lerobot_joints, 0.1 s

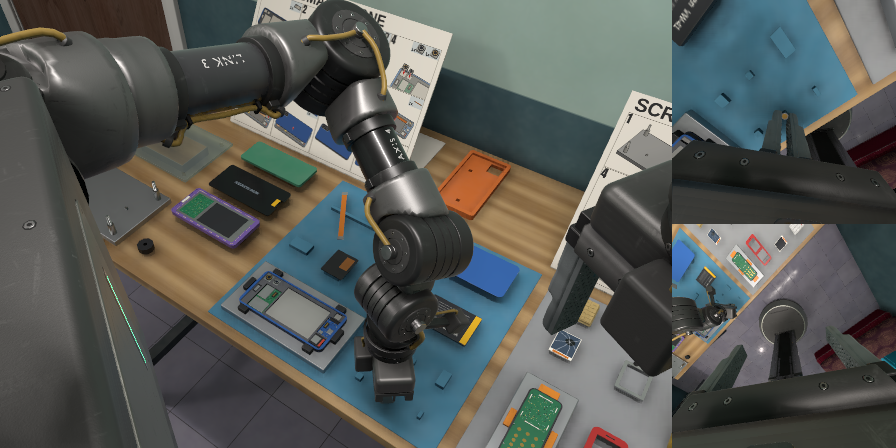R joints 129 17 -85 120 -84 41 -163, 375 -96 482, 0 0 -100, 0 -100 0, 110. L joints 77 23 -118 110 -62 -23 -29, 394 174 20, 0 0 -100, -39 -92 0, 8. Torso joints 830. Base. Camera 162 -170 787, 29 62 -73, 90 -43 -1
{"right_j1.pos": 129.2, "right_j2.pos": 17.2, "right_j3.pos": -84.8, "right_j4.pos": 120.2, "right_j5.pos": -83.8, "right_j6.pos": 40.6, "right_j7.pos": -163.0, "right_grip.pos": 100, "left_j1.pos": 76.6, "left_j2.pos": 22.8, "left_j3.pos": -118.5, "left_j4.pos": 109.6, "left_j5.pos": -61.5, "left_j6.pos": -22.5, "left_j7.pos": -28.8, "left_grip.pos": 8, "t1.pos": 829.6, "forward.pos": 0.0, "left.pos": 0.0, "turn_left.pos": 0.0}

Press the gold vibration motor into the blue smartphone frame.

{"right_j1.pos": 129.2, "right_j2.pos": 17.3, "right_j3.pos": -84.8, "right_j4.pos": 120.2, "right_j5.pos": -83.8, "right_j6.pos": 40.6, "right_j7.pos": -163.0, "right_grip.pos": 100, "left_j1.pos": 76.9, "left_j2.pos": 22.8, "left_j3.pos": -118.3, "left_j4.pos": 110.0, "left_j5.pos": -61.8, "left_j6.pos": -22.4, "left_j7.pos": -28.4, "left_grip.pos": 7, "t1.pos": 829.6, "forward.pos": -0.1, "left.pos": 0.0, "turn_left.pos": 0.0}
